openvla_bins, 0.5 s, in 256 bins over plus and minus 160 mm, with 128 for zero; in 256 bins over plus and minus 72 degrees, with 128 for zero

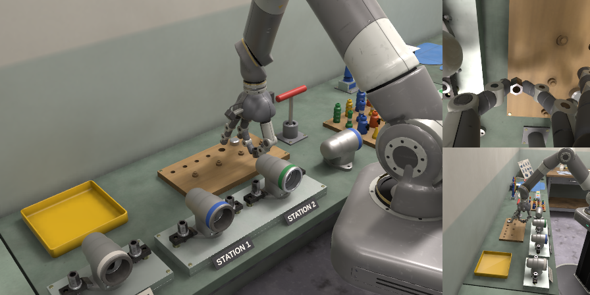R 96 4 1321, 5 87 50, -63 -35 69, 13, tips 0 -19 175, 30 103 173, 0 17 178, -30 99 175. Camera 1567, -5 -86 -50

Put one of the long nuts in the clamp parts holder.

104 149 142 128 128 128 0 128 128 128 128 128 128 128 128 128 128 128 128
